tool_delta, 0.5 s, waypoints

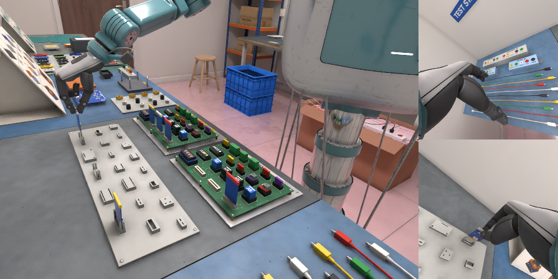R -315 261 625, -10 99 -6, -89 -12 -43, 0, tips 15 39 124, 17 52 125, 6 43 65. L 304 49 205, 0 100 0, 40 0 92, 96, tips 15 12 123, 21 -106 124, 4 -106 125. Base. Camera 356, 3 47 88, 100 -5 0

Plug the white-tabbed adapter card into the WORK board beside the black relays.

R557459491500500500501t502510497i502490496m500501498 L500500500 B500500500
